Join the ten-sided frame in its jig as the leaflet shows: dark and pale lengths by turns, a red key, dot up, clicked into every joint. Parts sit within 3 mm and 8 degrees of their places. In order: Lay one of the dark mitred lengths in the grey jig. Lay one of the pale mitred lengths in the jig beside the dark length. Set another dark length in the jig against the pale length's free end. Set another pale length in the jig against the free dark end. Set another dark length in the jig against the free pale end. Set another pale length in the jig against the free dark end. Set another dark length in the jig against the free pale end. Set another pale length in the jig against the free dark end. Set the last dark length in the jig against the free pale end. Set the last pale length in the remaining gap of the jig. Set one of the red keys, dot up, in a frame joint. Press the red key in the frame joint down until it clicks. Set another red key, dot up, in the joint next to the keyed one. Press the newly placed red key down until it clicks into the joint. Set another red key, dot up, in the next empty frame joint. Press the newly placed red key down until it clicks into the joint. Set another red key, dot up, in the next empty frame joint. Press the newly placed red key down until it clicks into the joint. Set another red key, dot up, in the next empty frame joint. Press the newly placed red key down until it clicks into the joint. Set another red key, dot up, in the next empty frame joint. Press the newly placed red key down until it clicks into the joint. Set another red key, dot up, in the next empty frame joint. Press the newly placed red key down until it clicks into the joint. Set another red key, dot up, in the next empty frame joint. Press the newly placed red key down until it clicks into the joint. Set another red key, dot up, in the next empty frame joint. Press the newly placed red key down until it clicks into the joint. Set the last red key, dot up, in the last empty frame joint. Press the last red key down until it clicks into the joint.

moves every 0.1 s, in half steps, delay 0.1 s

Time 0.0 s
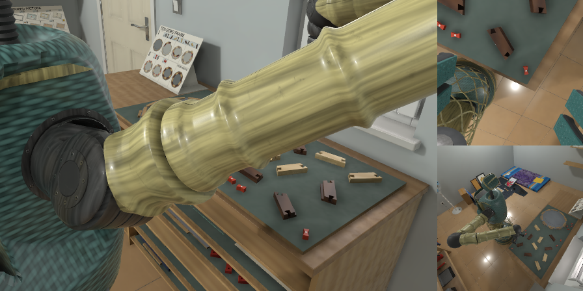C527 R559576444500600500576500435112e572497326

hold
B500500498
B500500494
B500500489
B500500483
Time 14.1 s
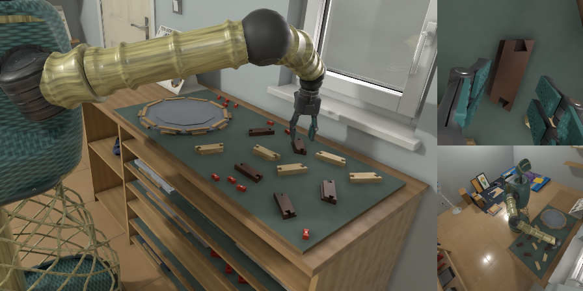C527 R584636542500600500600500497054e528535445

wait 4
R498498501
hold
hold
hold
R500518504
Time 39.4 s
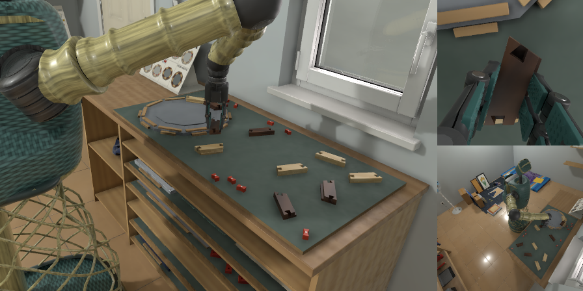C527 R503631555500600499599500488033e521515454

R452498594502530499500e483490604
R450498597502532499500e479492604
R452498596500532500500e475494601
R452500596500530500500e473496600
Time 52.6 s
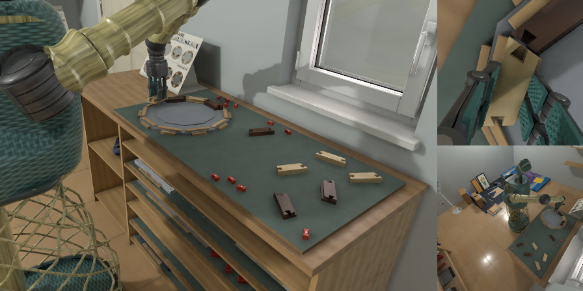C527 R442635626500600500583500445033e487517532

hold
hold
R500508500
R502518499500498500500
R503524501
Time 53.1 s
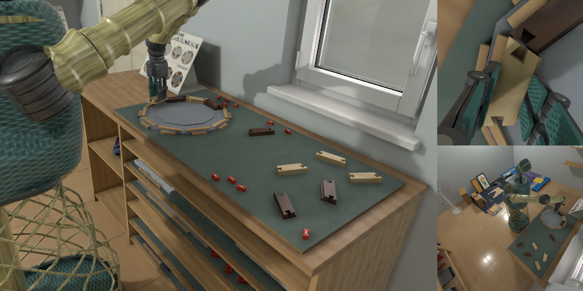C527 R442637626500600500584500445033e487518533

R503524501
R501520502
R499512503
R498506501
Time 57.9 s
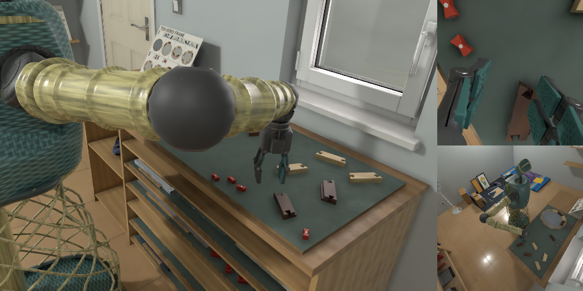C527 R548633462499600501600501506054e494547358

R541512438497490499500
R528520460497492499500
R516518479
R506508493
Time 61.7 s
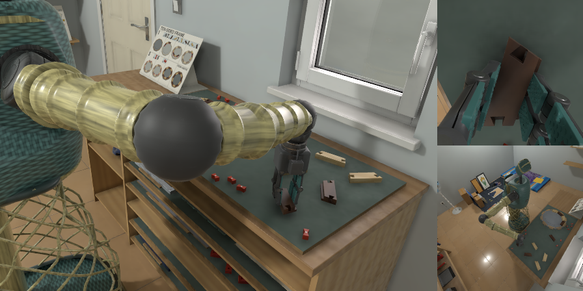C527 R554637454500600500599500512033e492550355

R444466574
R435482584
R432492587502502499500
R430498588e535450560
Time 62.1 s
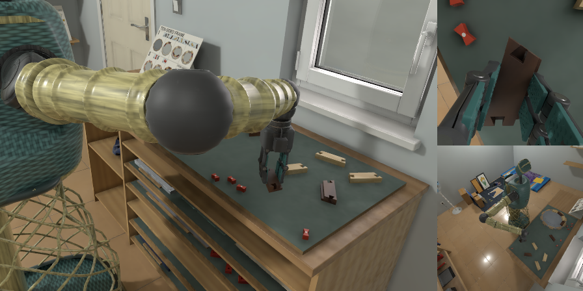C527 R542631469500600499599500510033e498539365

R431500589e537450567
R431500589e538450575
R431498591e537448582
R429498590e537454589
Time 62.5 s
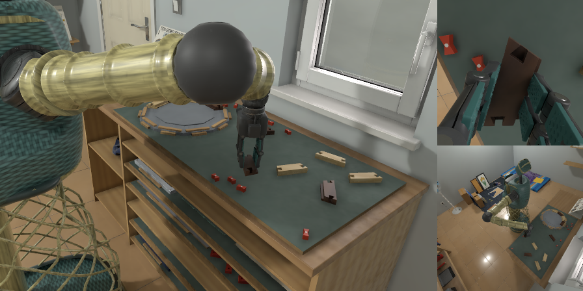C527 R527631488500600499600500510033e506527381

R431500589501502502500e536458593
R431500589e533462596
R431500589e528464600
R430500588e525466604
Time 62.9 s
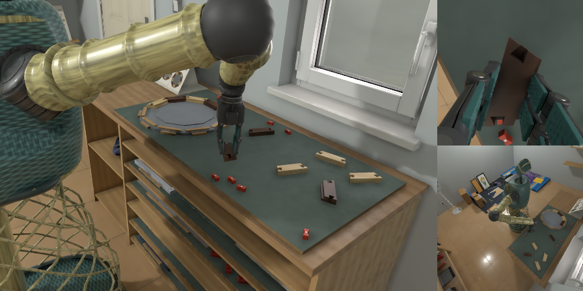C527 R512631507500600499600500509033e513518403

R431498589e523468609
R431498591503502501500e517470611
R431500589e512474613
R431500589e508480614
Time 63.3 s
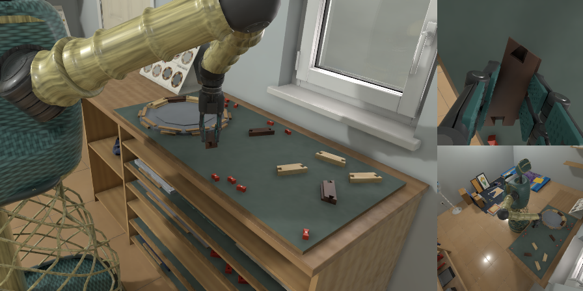C527 R497631526500600499600500508033e517511428

R431500589e504482616
R431500589e500486615
R431498589502502499500e493488615
R431500589e488490613
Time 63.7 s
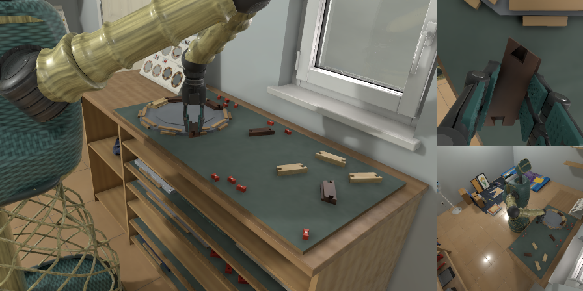C527 R483631545500600499600500508033e517507454

R431500589e484494612
R431500589e481496609
R431498589e475498607
R432498589501502502500e472502604
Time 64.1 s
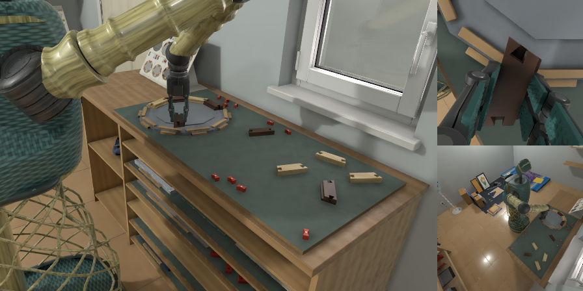C527 R469631561500600499600500507033e514506472

R430500588e469504601
R430500588e466506598
R431500589e461508595
R432500589e459510592
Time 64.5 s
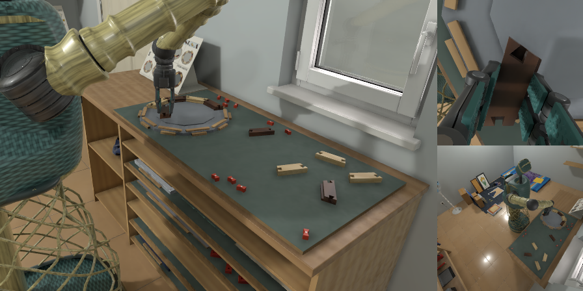C527 R453631583500600499600500506033e504507500

R433500584502502499500e458512588
R440504575e460514577
R451508563e466516564
R470516539
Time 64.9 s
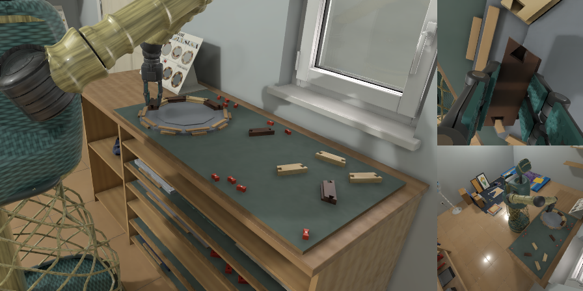C527 R439632600500600499600500505033e496511518

R486520520
R496516506
hold
hold
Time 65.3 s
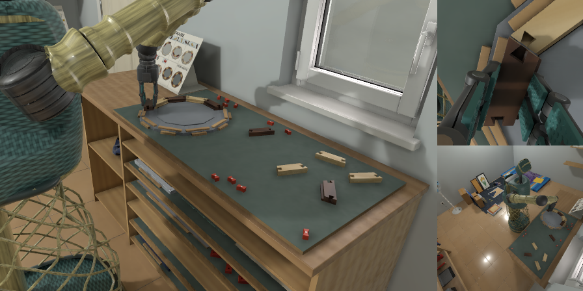C527 R436635604500600500600500505033e494512521

hold
hold
hold
R502500499
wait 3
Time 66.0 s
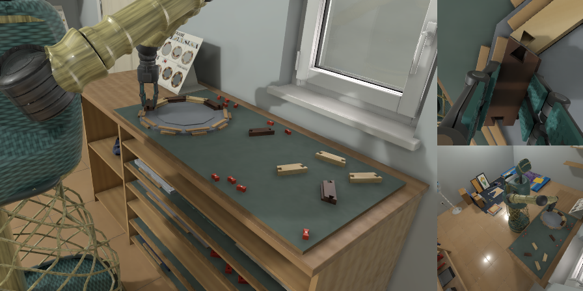C527 R436635604500600500600500505033e494512521

R499510498
R501522497
R502526499
R503524501
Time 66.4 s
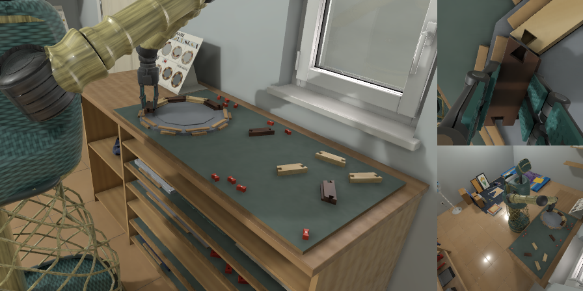C527 R436639604500600500600500505033e494514522

R499518503e503516508
R496512501
R498506501
hold
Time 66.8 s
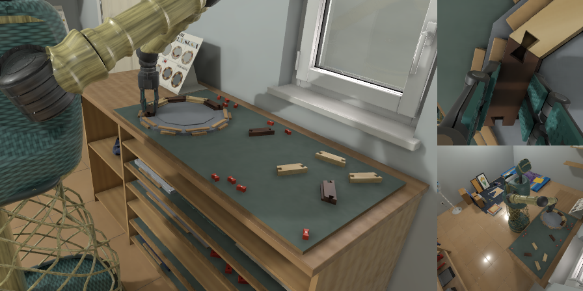C527 R436642604500600500600500505033e494516523

hold
R500502500500500500521
hold
hold
hold
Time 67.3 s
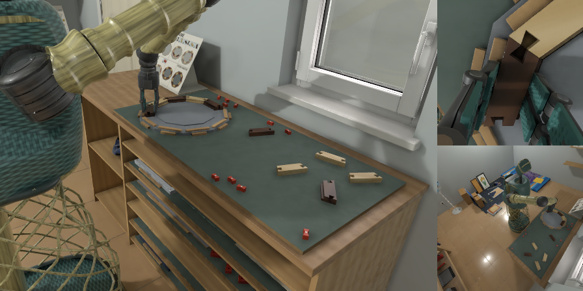C527 R436642604500600500600500505054e494516524

hold
hold
R498492501
R498482501
R511468494500496500500
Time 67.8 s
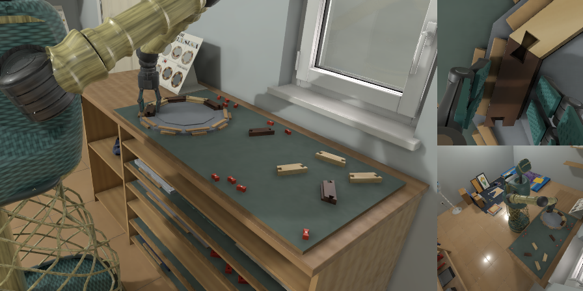C527 R436641604500600500600500505054e494515523

R527458486500492500500
R552462474500488500500e537490444
R580478462500486500500e552502426
R598494453501484502500e555508418
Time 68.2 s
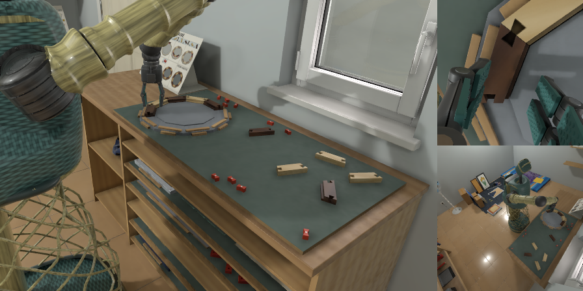C527 R444633600500600500599500512054e501513511

R603500449500486500500e552510417
R601498450500486500500e549512418
R599500451497486499500e544514418
R602502452499486498500e539514420
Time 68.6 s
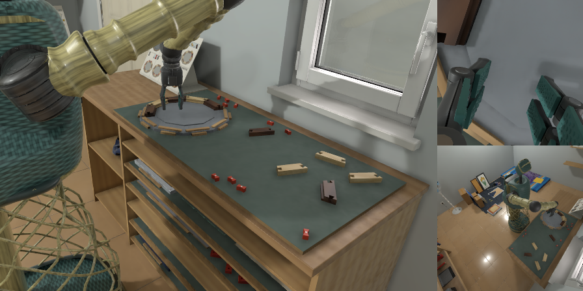C527 R467632589499600500597500523054e512515493

R603502449500486500500e534514419
R603500449500486500500e532514418
R601500450499486498500e529518421
R600500453499486498500e524516425
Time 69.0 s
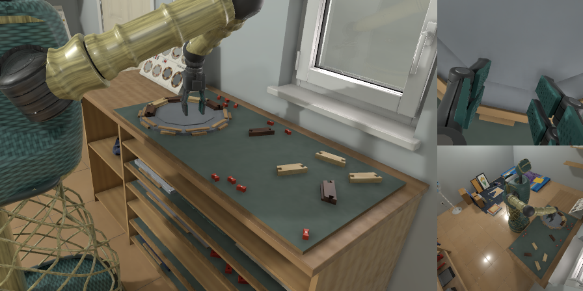C527 R489633579499600501594500534054e520519474

R602500452497486499500e521518429
R601500450499486498500e519520429
R599500451500486500500e516520432
R599498451500486500500e513518436
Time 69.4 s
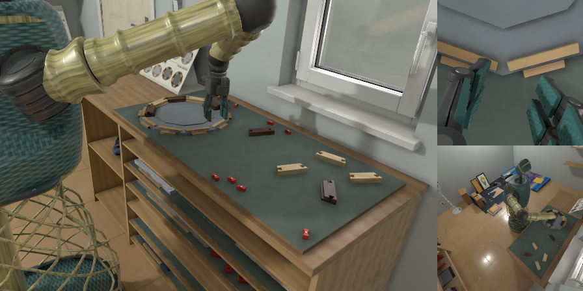C527 R509633569500600500591500542054e523522462

R600500453499486498500e510520441
R600500453499486498500e510524445
R602500452499486498500e507522450
R602500452499486498500e506520453
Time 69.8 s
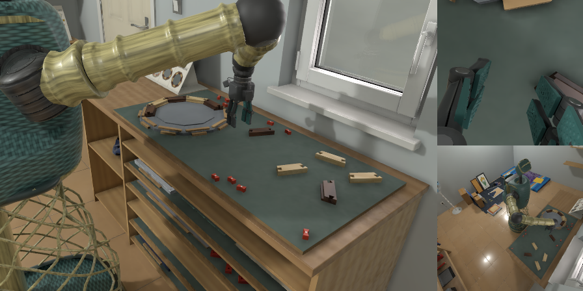C527 R533633557499600500585501553054e526528446

R600500453499486498500e504518460
R601498450500486500500e503518463
R600498453500486500500e505524466
R600500453499486498500e505524473
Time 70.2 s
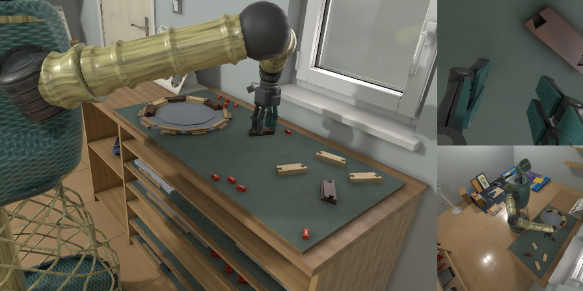C527 R556633546499600500578501562054e527533437

R600502453499486498500e504524475
R600500453499486498500
R599498451499488498500
R599498451499486498500e504520492
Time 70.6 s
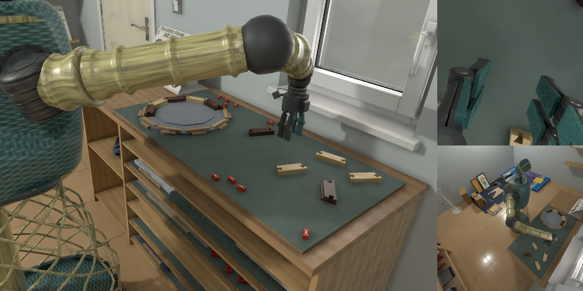C527 R578633536499600500571501570054e528538433

R601500450499486498500e507530495
R594502455499486498500
R584506461499486498500
R564512472499488498500
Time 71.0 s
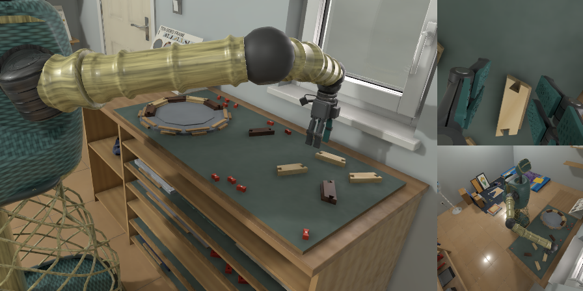C527 R599633525499600500563501577054e529544434

R542520480499490498500
R520520491501492497500
hold
R499500503
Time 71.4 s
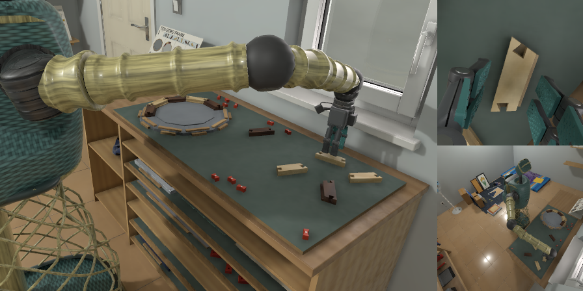C527 R607637521499600500558500582054e530547435

hold
hold
hold
hold
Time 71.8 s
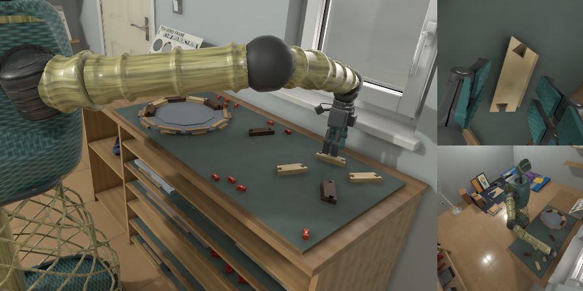C527 R607637522500600500558500582054e530547435

R497498503
hold
hold
hold
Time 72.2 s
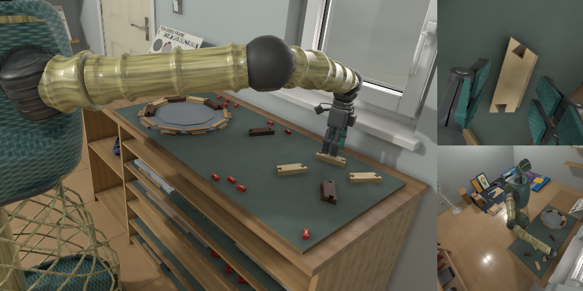C527 R607637522500600500558500582054e530547435

R503512501
R503526503
R501534504e505522507
R501530502
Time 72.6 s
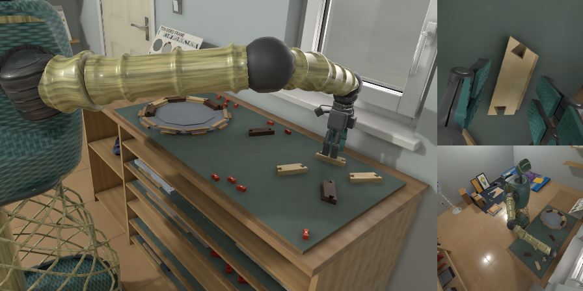C527 R608640522500600500558500582054e530548436

R499518498
hold
hold
R498496501500502500460
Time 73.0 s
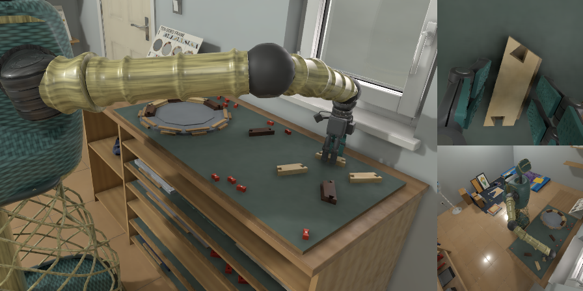C527 R608644522500600500558500582054e531551437

R498498501500502500460
R500500500500500500460
R500500500500500500466
hold
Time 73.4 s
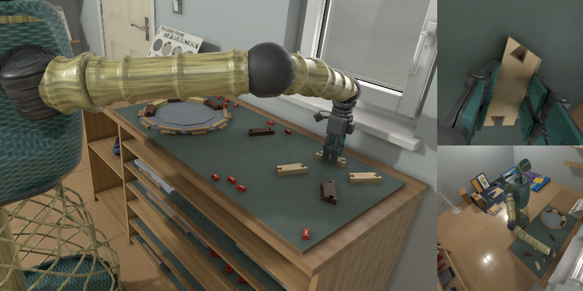C527 R608644522500600500558500581033e531551437

hold
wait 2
R498488501
R496474501
R488454507
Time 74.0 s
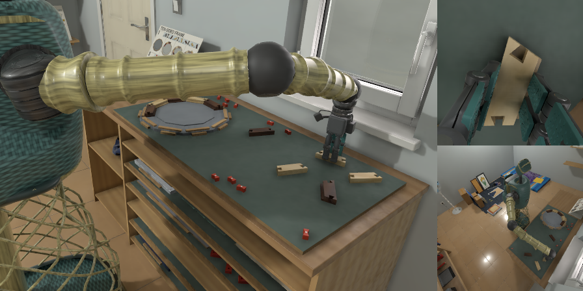C527 R608642522500600500559500581033e531549436

R471444513498502501500
R443450523498504501500e491466480
R416466531500506500500e490468474
R404482535e492474477
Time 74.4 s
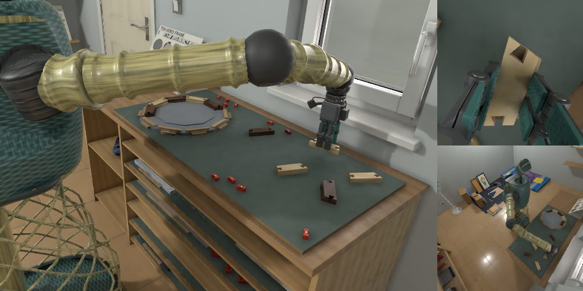C527 R596632527501600500561500579033e529542432

R401492537501504502500e493478486
R401500537501504502500e495482491
R401500537499504503500e495480498
R401500537499504503500e495480504
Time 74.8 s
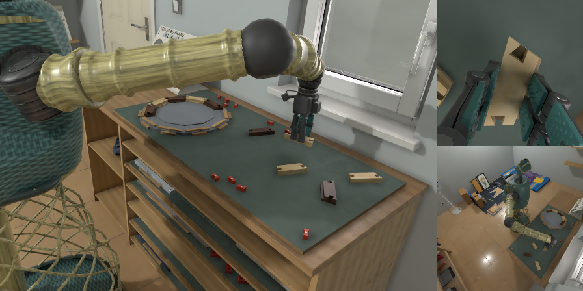C527 R575631534500600500563500578033e527537430

R399500539501504502500e495478508
R399500539501504502500e495480510
R399498539500504500500e497482516
R399498539500504500500e498484522
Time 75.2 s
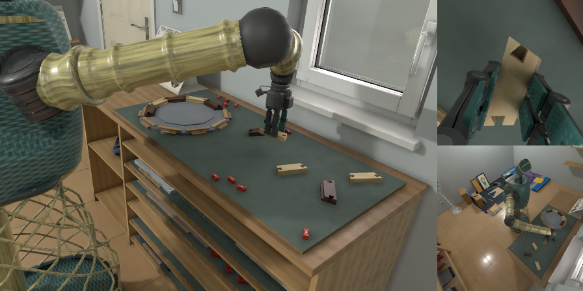C527 R553631542501600500565500576033e526532432

R399498539501504502500e497482527
R401500537501504502500e498484529
R401500537501506502500e498482535
R401500538e496482542
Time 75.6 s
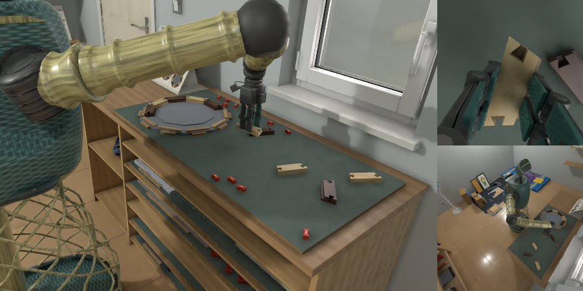C527 R531631550500600500568500573033e526528439

R401498538499504503500e496482546
R401498537498504501500e495482549
R401498537500504500500e493482551
R401500537501504502500e492482554
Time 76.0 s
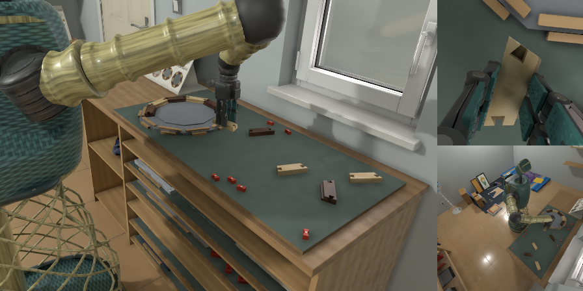C527 R510631558501600499570500571033e524524450

R401500538501504502500e492482558
R401500538501504502500e489484564
R401500537500504500500e486484567
R401498537500504500500e483484570
